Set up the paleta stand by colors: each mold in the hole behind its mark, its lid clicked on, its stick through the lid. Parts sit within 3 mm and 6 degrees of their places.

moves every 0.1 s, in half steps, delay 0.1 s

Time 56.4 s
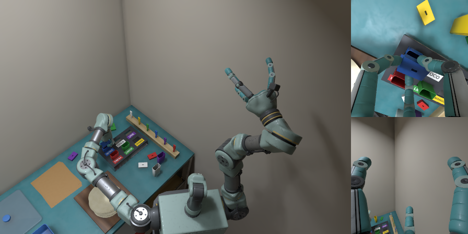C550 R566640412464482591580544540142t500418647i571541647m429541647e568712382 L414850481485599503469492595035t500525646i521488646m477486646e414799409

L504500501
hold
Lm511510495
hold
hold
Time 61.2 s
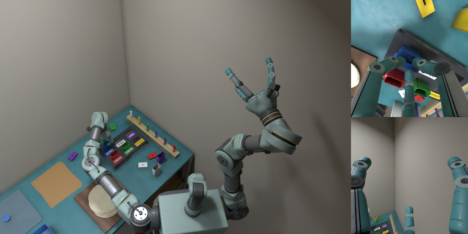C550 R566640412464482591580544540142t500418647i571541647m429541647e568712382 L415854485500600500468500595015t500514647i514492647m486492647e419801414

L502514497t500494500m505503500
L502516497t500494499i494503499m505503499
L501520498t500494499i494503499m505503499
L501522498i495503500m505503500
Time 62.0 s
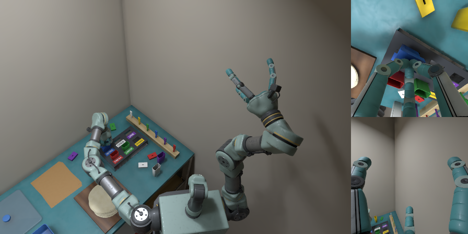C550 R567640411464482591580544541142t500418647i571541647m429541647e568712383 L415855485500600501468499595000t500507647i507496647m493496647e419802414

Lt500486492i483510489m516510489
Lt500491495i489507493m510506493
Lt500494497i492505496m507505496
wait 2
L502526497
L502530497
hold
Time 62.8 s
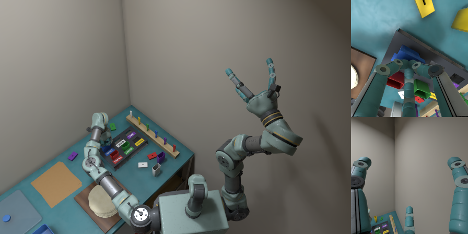C550 R567640411464482591580544540142t500418647i571541647m429541647e568712383 L415855485499600501468499595000t500505646i506495646m494496646e419802415

L502532497
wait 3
L501518498t500495498i493505497m506504497
L504504498t500500499i498502498m502502498
L514488498497498498500t500505500i503499500m497499500
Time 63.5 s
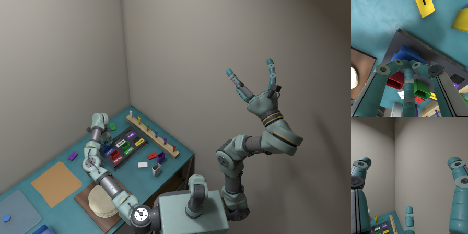C550 R567640411464482591580544540142t500418647i571541647m429541647e568712383 L415855485499600501468499595000t500505646i506495646m494496646e419802415

L532474497498492499500t500506500m496499500
L565470497500484497500t500513501i511494501m490495501e505498506
L595472495500476497500t500519501i519489500m484491501e510508510
L620482494498470496500t500524501i522487500m479488501
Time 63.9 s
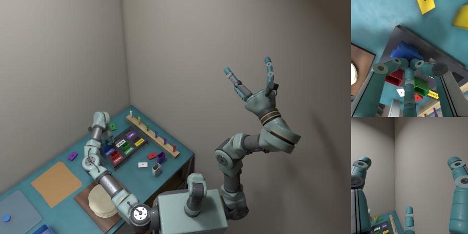C550 R566640412464482592580544540142t500418647i571541647m429541647e568712383 L418853485500600499465501594009t500512646i511494647m490494646e419801415

L635490495495468496500t500518500i516491500
L639496496495466496500i508495500m490494500
L642498498495466496500
L640500499495464496500
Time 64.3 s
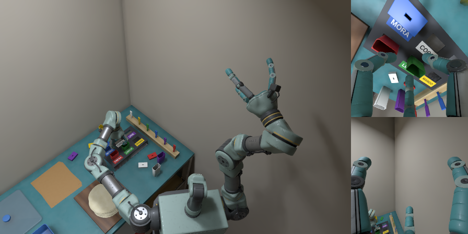C550 R567640411464482591580544540142t500418647i571541647m429541647e568712382 L440851485502600498448503585056t500536647i532482647m469482647e424804419

L641500497495464496500e551514539
L642504496494464498500e558514542
L642508496494464498500e566516546
L639522496494464498500e567522541
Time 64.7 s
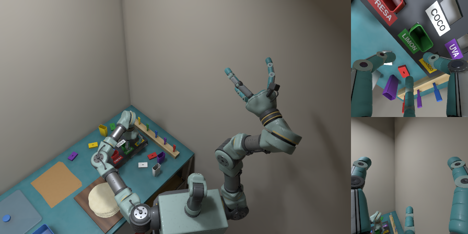C550 R566640412464482591580544540142t500418647i571541647m429541647e568712382 L462852485504600496433506574058t500537647i532481647m468482647e432806425

L635532498495466496500e570528541
L621550497495468496500
L604562496496472499500
L575570497496476499500
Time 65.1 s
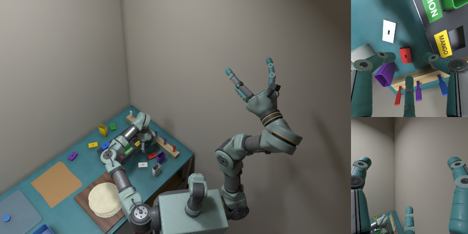C550 R567640412464482591580544540142t500418647i571541647m429541647e568712382 L480857485506600494422509562058t500537647i532481647m468482647e439809430

L552568497498482499500
L530558498498488499500e523538503
L514544498500492500500e513520503
hold
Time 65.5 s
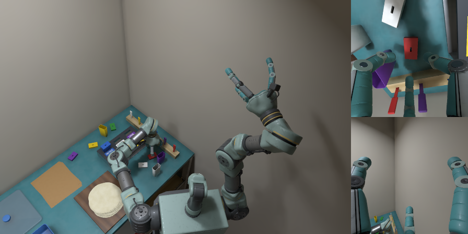C550 R567640412464482591580544540142t500418647i571541647m429541647e568712382 L491868485508599493415510552058t500537647i532481647m468482647e446818432

L502512497
hold
hold
hold
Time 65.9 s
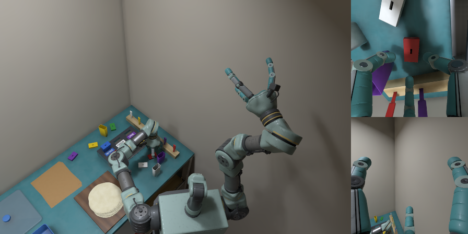C550 R566640412464482591580544540142t500418647i571541647m429541647e568712382 L491871485507599493414510550058t500537647i532481647m468482647e446818432

hold
hold
hold
L498498499
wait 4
L501508498
L500518497
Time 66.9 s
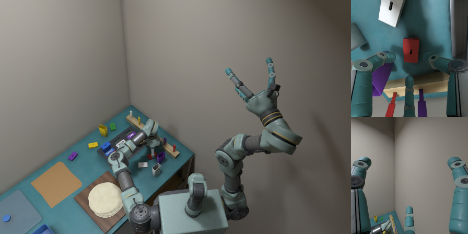C550 R567640412464482591580544540142t500418647i571541647m429541647e568712382 L491871485507599493414510550058t500537647i532481647m468482647e446818431

L500532497
L500538497
L501538498
L501534498t500495500i496502500m504503500
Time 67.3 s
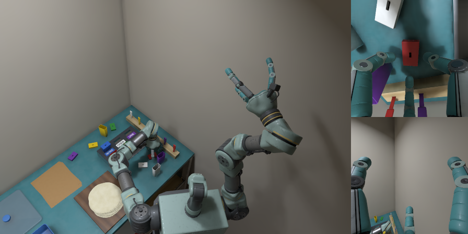C550 R567640412464482591580544540142t500418647i571541647m429541647e568712382 L491876485507599493414510550058t500537647i532481647m468482647e447822431

L501526498t500494500i495503500m505503500
L501516498t500494500m505503500
Lt500494500i495503500m505503500
Lt500494500i495503500m505503500
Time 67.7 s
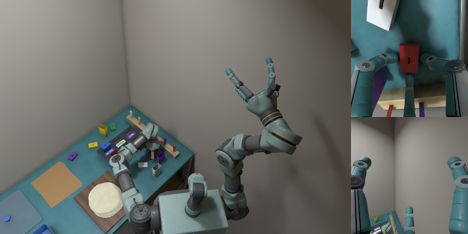C550 R567640412464482591580544540142t500418647i571541647m429541647e568712382 L491880485507599493414510550048t500531647i528484647m473484647e447824430

Lt500494500m505503500
Lt500494500i495503500m505503500
Lt500500499i500501500m505503500
Lt500496498i496503498m504502498
